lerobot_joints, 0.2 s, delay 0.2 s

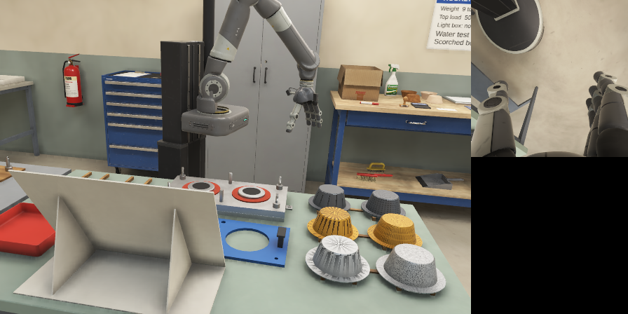R joints -24 12 15 127 -18 49 -39, 385 247 145, 0 0 -100, 38 93 0, 152, tips 0 -93 176, 30 91 178, 0 90 178, -30 91 178. Torso joints 780. Base. Camera 805 -1420 549, -39 86 -32, 91 42 4
{"j1.pos": -23.5, "j2.pos": 11.8, "j3.pos": 14.9, "j4.pos": 126.6, "j5.pos": -17.6, "j6.pos": 48.9, "j7.pos": -39.1, "grip.pos": 100, "thumb_x.pos": 0.0, "thumb_y.pos": -93.2, "thumb_z.pos": 176.1, "index_x.pos": 30.3, "index_y.pos": 91.3, "index_z.pos": 177.7, "middle_x.pos": 0.0, "middle_y.pos": 90.2, "middle_z.pos": 178.1, "ring_x.pos": -30.3, "ring_y.pos": 91.3, "ring_z.pos": 177.7, "t1.pos": 780.2, "forward.pos": 0.0, "left.pos": 0.0, "turn_left.pos": 0.0}

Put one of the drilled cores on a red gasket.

{"j1.pos": -23.3, "j2.pos": 12.2, "j3.pos": 14.8, "j4.pos": 126.2, "j5.pos": -17.5, "j6.pos": 49.0, "j7.pos": -39.5, "grip.pos": 100, "thumb_x.pos": 0.0, "thumb_y.pos": -93.1, "thumb_z.pos": 176.1, "index_x.pos": 30.3, "index_y.pos": 91.5, "index_z.pos": 177.8, "middle_x.pos": 0.0, "middle_y.pos": 90.1, "middle_z.pos": 178.1, "ring_x.pos": -30.3, "ring_y.pos": 91.5, "ring_z.pos": 177.8, "t1.pos": 780.2, "forward.pos": 13.0, "left.pos": 0.1, "turn_left.pos": -0.1}
